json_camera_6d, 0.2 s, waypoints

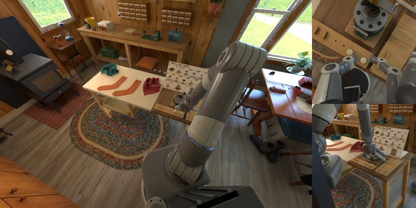R 240 42 985, -3 29 96, 100 -8 6, 32, tips 0 -29 175, 30 124 157, 0 27 178, -30 125 157. Base. Camera 894, 0 -61 -79
{"arm": {"position": [0.240, 0.042, 0.985], "rotation": [-0.092, -0.953, 0.289, 0.995, -0.079, 0.057], "gripper": 0.032, "thumb": [0.000, -0.029, 0.175], "index": [0.030, 0.124, 0.157], "middle": [0.000, 0.027, 0.178], "ring": [-0.030, 0.125, 0.157]}, "base": [0.000, 0.000, 0.000]}

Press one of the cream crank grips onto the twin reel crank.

{"arm": {"position": [0.240, 0.062, 0.988], "rotation": [-0.039, -0.968, 0.250, 0.999, -0.034, 0.024], "gripper": 0.033, "thumb": [0.000, -0.029, 0.176], "index": [0.030, 0.123, 0.158], "middle": [0.000, 0.027, 0.178], "ring": [-0.030, 0.125, 0.157]}, "base": [0.000, 0.000, 0.000]}
